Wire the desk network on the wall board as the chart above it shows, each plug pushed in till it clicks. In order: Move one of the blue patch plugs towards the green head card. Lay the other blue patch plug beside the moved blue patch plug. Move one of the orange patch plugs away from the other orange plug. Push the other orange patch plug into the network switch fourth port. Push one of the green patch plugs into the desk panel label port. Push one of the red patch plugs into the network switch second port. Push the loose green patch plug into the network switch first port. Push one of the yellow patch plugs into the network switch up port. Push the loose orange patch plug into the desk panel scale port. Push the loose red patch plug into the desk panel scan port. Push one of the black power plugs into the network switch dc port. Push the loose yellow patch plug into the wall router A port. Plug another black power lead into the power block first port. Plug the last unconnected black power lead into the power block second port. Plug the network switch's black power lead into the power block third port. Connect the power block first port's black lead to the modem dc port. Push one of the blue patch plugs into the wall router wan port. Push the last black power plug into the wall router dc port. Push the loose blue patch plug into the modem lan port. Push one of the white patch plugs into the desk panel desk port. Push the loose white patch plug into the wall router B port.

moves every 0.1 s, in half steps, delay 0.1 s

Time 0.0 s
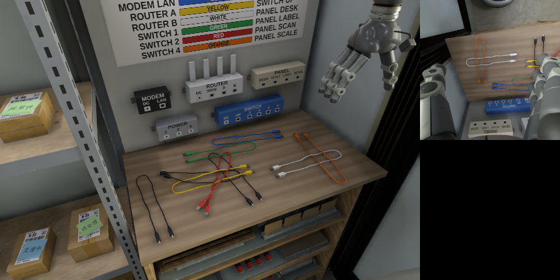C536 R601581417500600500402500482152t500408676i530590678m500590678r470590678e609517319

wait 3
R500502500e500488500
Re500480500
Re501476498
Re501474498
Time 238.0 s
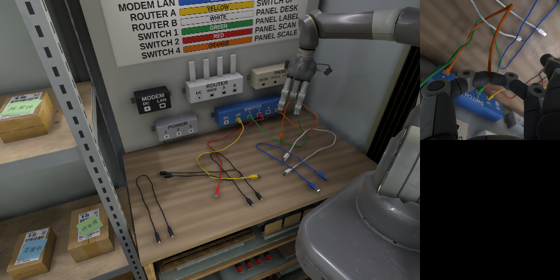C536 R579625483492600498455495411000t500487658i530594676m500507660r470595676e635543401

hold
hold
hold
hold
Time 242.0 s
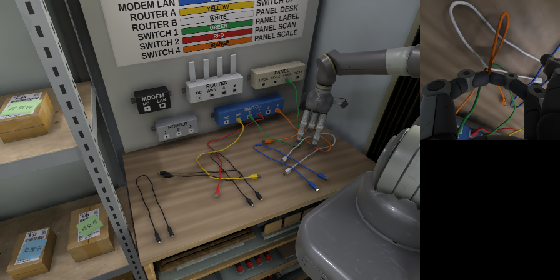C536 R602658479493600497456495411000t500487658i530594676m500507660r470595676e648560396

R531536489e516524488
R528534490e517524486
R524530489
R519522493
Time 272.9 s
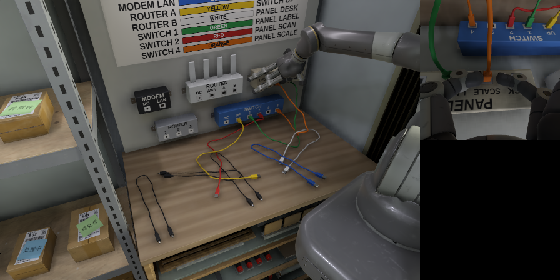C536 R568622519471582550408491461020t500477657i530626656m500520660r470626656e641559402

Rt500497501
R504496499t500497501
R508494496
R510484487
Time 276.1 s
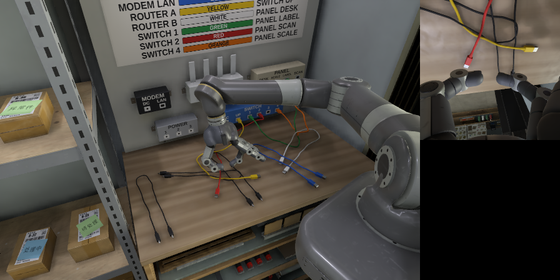C536 R507656419515597484597488519020t500477658i530625657m500520660r470623658e595589420

R462526455506552500500e485554487
R474518469504534501500e489524495
R486508483504518501500e496506499
hold
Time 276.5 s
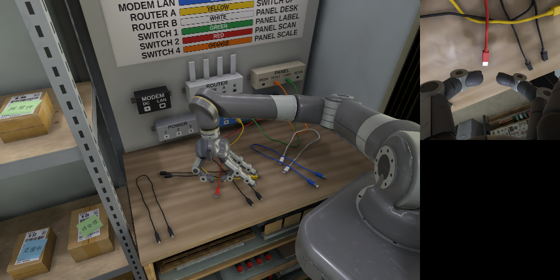C536 R500661410510598484598487483020t500477658i530625657m500520660r470623658e592601417

hold
R501504503
R500514506
R501528511e506500500
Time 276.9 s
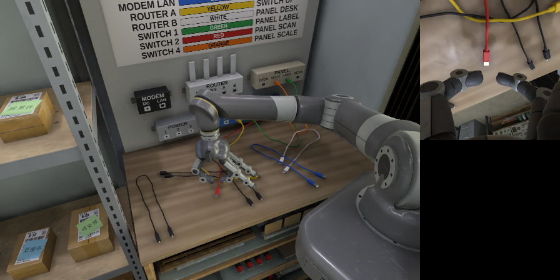C536 R500662410509598484598488482020t500477658i530625657m500520660r470623658e591602417

R503546518e504500499
R502556520e504502499
R501552511e502500501
R501538504499502502500e503504499
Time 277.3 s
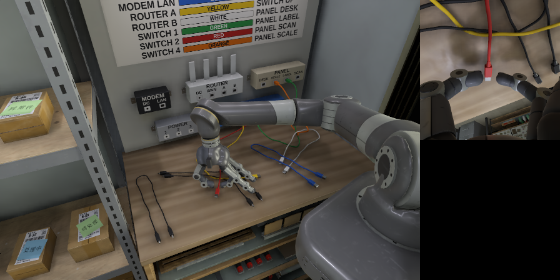C536 R500673413510598484598487483020t500477658i530625657m500520660r470623658e592602417

R500524500e503508497
R500514500e503508497
Re501506498
hold
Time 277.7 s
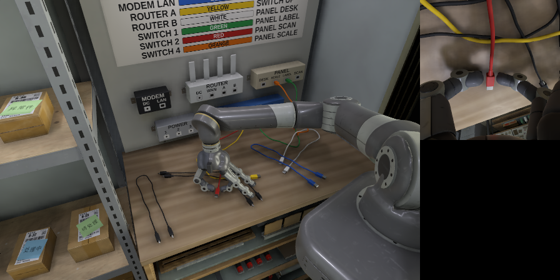C536 R500677413509598484598488482020t500477657i530625657m500520660r470623658e592603417

R502504501
hold
Rt500503501m500496500
R502502501t500504501
R502498501m500495501
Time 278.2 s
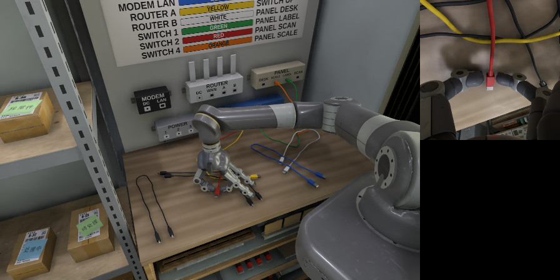C536 R500677413508598484598489482017t500479657i530625657m500519660r470623658e592603417

Rt500503501m500495501
Rt500503500m500495500
R500492500t500502498i500499501m500494496r500501499
R500482500t500510493i500496503m500483488r500498502
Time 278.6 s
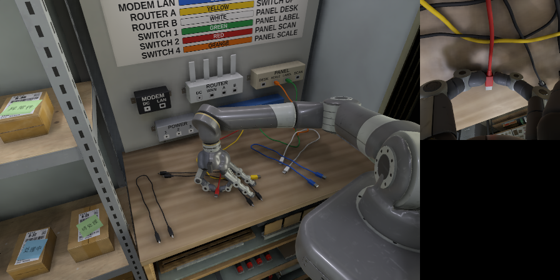C536 R500676413509598484598488482010t500481658i530625657m500515661r470623658e592603417

R500464500t500517489i500493506m500473480r500494505
R500450500t500519488i500492506m500471479r500491507
R500454500t500519488i500492506m500471480r500491507
R501468498i500492506m500470480r500494505
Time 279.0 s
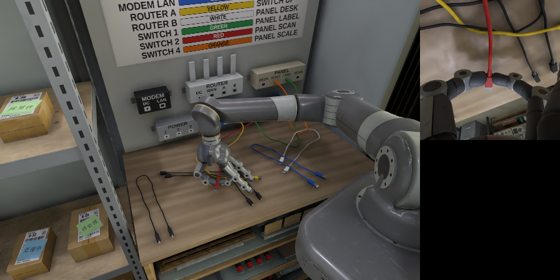C536 R500668414509598484598489482007t500483657i530617663m500513658r470614666e593598418

R500482500t500519488i500492505r500497502e497496501
Ri500492505
Ri500492505r500498501
Ri500492505r500497502
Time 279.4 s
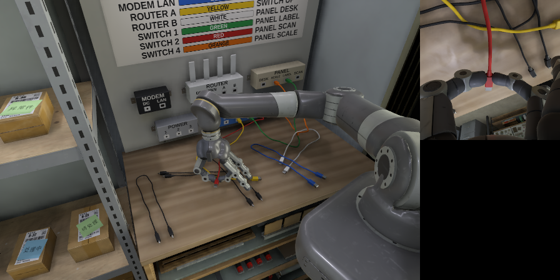C536 R500665413509598484598488482007t500483657i530608670m500513659r470609670e593596419

Ri500492505r500497502
Ri500504497r500504497
Ri500519487r500512491
Rr500513490
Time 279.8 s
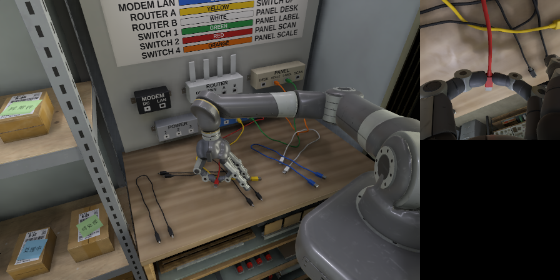C536 R500665413509598484598488482007t500483657i530604672m500513659r470608670e593596419

Ri500517487r500515488
Ri500510492r500511491
hold
hold
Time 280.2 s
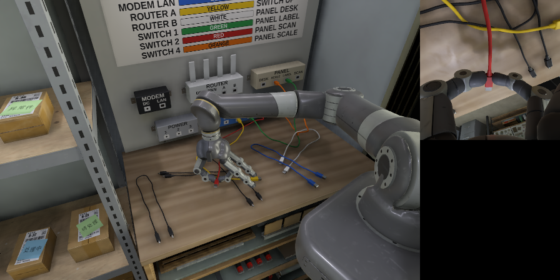C536 R500665413509598484598488482007t500483657i530625657m500513659r470625656e593596419

hold
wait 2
R503488503500490500500
R508474509500480500500
R512456514500466500500
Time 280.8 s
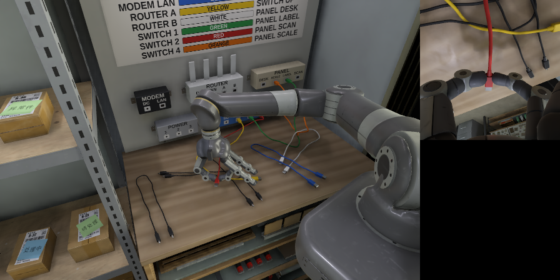C536 R501663414510598484598488487007t500483657i530626656m500513659r470626656e593595419

R516440522500454500500
R521426527500444500500e501420509
R525420529498438499500
R530424532498436499500
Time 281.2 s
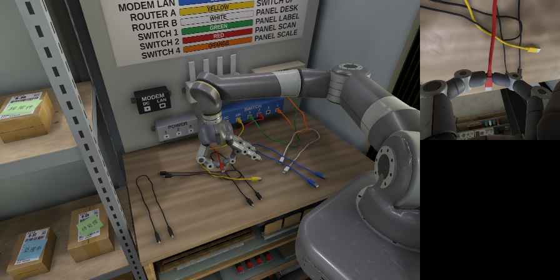C536 R505649419515598489596489525007t500483657i530626656m500513659r470626656e593580421

R537434537500436500500
R546446542500436500500e533428489
R553456546501436498500e540440485
R556462549501436498500e548444481
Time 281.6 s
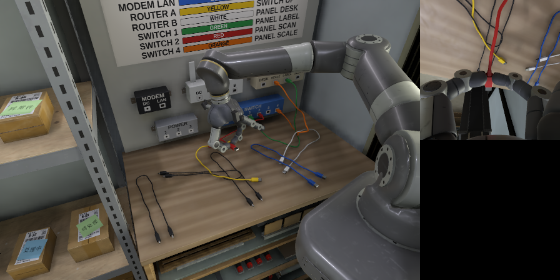C536 R514635428518598498572488568007t500483657i530626656m500513659r470626656e598561420

R558466550500436500500e551446478
R560468550500436500500e554450475
R562468551500436500500e555456471
R562470551500436500500e558464468
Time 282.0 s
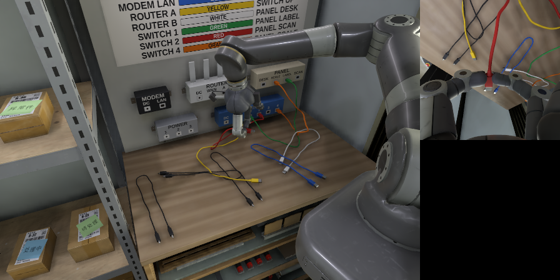C536 R527628440517598507530488595007t500483657i530626656m500513659r470626656e610549415

R564472551501436498500e561470467
R567476552501436498500e561476465
R571484554500438500500e564486463
R577492555500438500500e567492460
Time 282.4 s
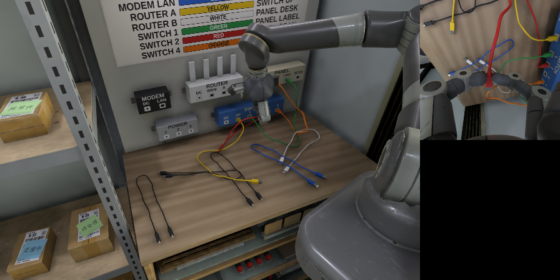C536 R542622452512598514480488597007t500483657i530626656m500513659r470626656e623543408

R581496555500438500500e566496458
R581496555500438500500e561500458
R581496555500438500500e556506461
R581498555502438501500e549510465
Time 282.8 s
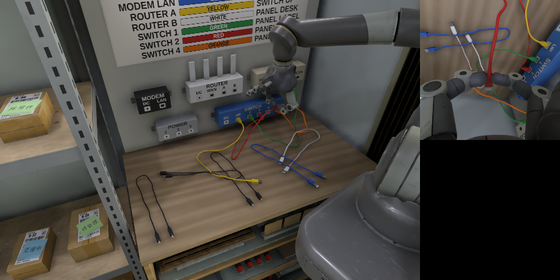C536 R560621464504598518437489576007t500483657i530626656m500513659r470626656e637542399

R581498557502438501500e541510469
R578492560501440498500e527508479
R575488563503442499500e516508488
R571486568503442497500e508506494
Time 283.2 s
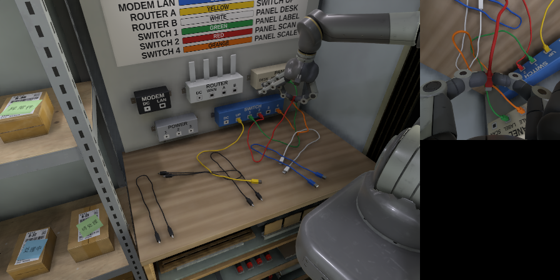C536 R577620477495598518408488539007t500483657i530626656m500513659r470626656e646544392

R569486574506442495500e494500506
R565492579506444495500e480494517
R564498583508446496500e476504524
R558506581508448496500e474522530
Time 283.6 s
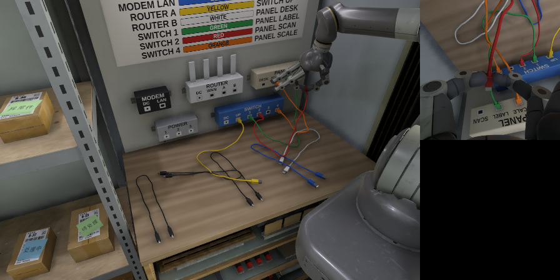C536 R593617494489598517401490495007t500483657i530626656m500513659r470626656e645544394

R553516577507452498500
R534522573507464498500
R512522569505476497500
R496518560503488497500
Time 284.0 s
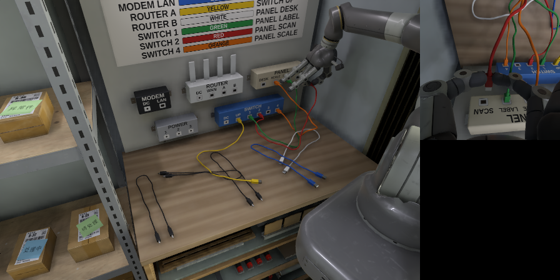C536 R602621511484597516408491463007t500483657i530626656m500513659r470626656e637550402

R484512552
R484508537503500499500
R488504524
R495502511
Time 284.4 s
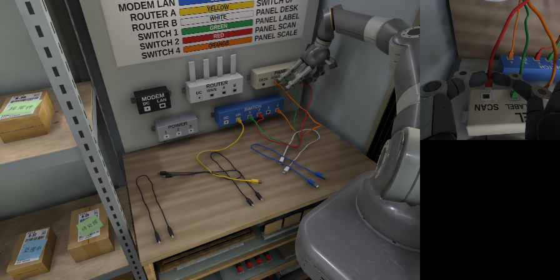C536 R600624521484597517409492459007t500483657i530626656m500513659r470626656e624556411

hold
hold
hold
hold
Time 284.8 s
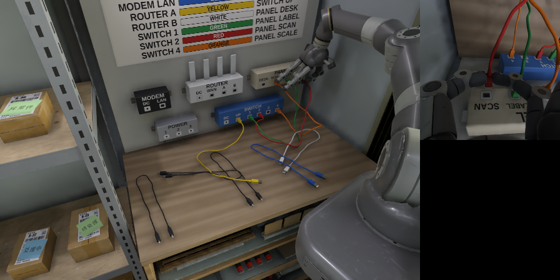C536 R599624522485597517409493460007t500483657i530626656m500513659r470626656e622556412

R500500500500498500500
hold
hold
R498496506
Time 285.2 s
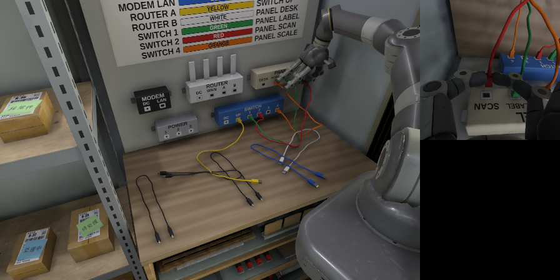C536 R599624522484597517409493459007t500483657i530626656m500513659r470626656e622556412

R499494510
R498498514
R496500513
R496500511
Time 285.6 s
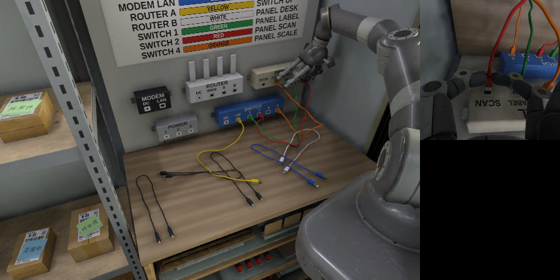C536 R599623525484597517409492459007t500483657i530626656m500513659r470626656e618557414

R495498509
R497498510
R498500508
R498500506510502503500
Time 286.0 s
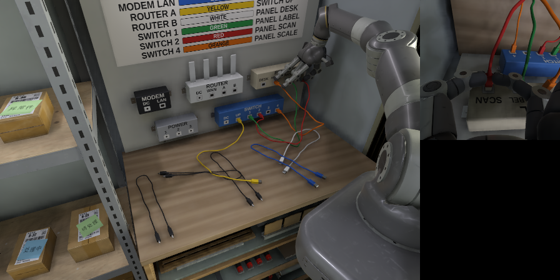C536 R598623527484597517409492459007t500483657i530626656m500513659r470626656e613559416

R498498506518502508500
R500494506524502512500e590502459
R498492506529502513500
R498492506531502514500
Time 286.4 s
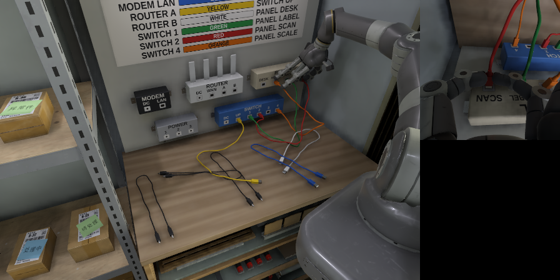C536 R598623528480593530409493459007t500483657i530626656m500513659r470626656e626558411

R499492504533502516500
R498492506529502515500e565534460
R495494509
R495494511
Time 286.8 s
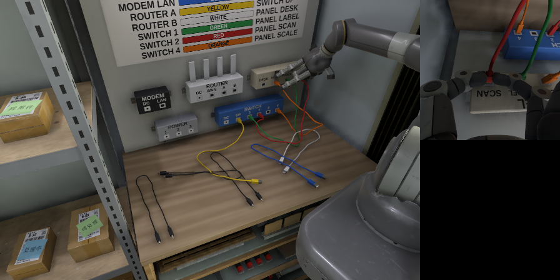C536 R598622528472583548409493459007t500483657i530627655m500514660r470626656e643563400

R495496511503500503500
hold
hold
hold
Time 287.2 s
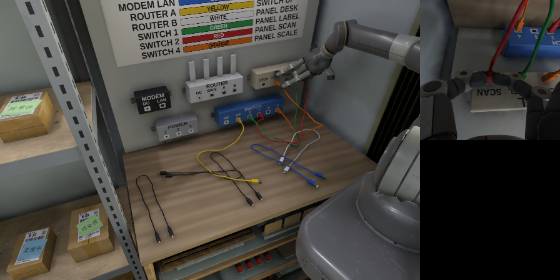C536 R598622529471582549409492459007t500483657i530627655m500514660r470626656e644564400

R493498515
R492498520
R491498522
R490498524
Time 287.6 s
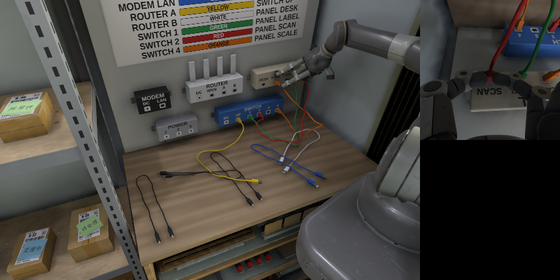C536 R597622530471582549409492459007t500483657i530627655m500514660r470626656e643564400

R492498520r500502498
R492498520r500504495
R492500520
R492500518
R495500509r500506494
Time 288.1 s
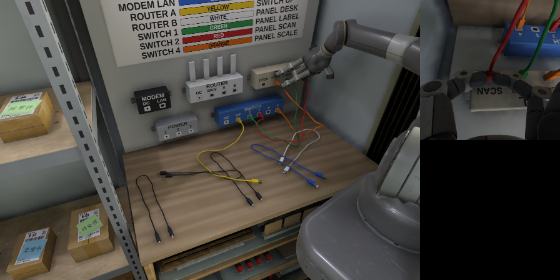C536 R597622530470582549410492457007t500483657i530627655m500514659r470627655e642565401

R500500500
R501500498
R499500497r500496504
hold
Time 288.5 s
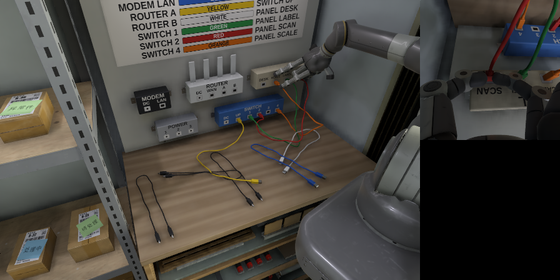C536 R597622530470582550410493458007t500483657i530627655m500513660r470632650e643564400

hold
R500500500r500495504
R498500499t500493501i500497503m500509500r500497503
Rt500491501m500510500r500496504
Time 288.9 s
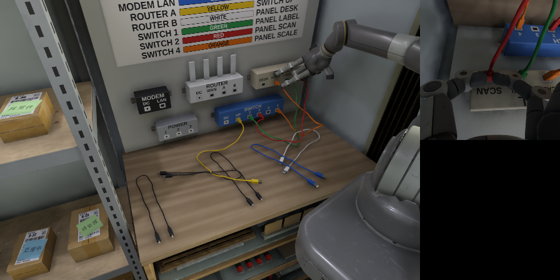C536 R597622530470582550409492458007t500483657i530627655m500513660r470628654e643564400

R500500500t500491501i500496503m500512500r500496504
Rt500494501m500507501
Rt500499500m500500501r500496504
Rt500501500r500497502
